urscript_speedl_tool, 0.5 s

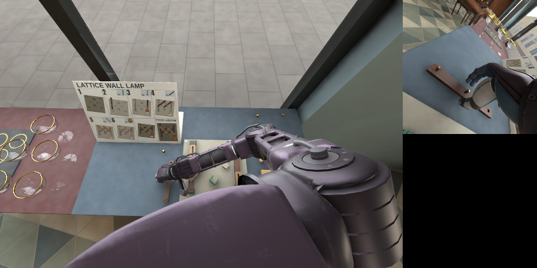R -147 725 143, 0 100 0, -100 0 7, 36, tips 12 15 105, 20 64 105, 6 64 105, -8 34 55, -18 33 50. Base. Head -22 63. Camera 749, 0 89 45, 100 0 0

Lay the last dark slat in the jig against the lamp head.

speedl(in_tool([0.000, 0.000, 0.018, 0.00, 0.00, 0.00]), a=5)
rq_move(141)
set_thumb([0.000, 0.000, 0.000])
set_index([0.000, 0.000, 0.000])
set_middle([0.000, 0.000, 0.000])
set_ring([0.000, 0.000, 0.000])
set_little([0.000, 0.000, 0.000])
set_base([0.000, 0.000, 0.000])
set_head([0.00, 0.00])
